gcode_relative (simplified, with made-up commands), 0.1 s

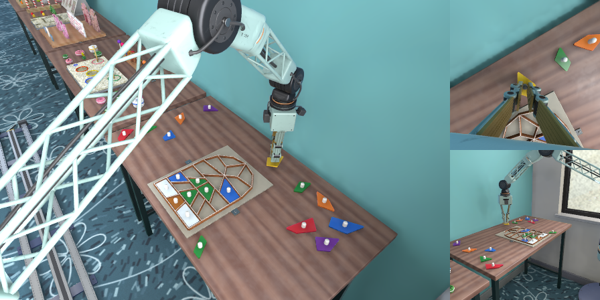R 962 217 66, 0 0 -100, -61 -79 0, 13. Base. Camera 278 -363 863, 45 60 -66, 80 -60 0

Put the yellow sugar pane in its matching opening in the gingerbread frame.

G91 G1 X-14.7 Y7.1 Z5.3 A0.0 B0.0 C0.0 S11.4
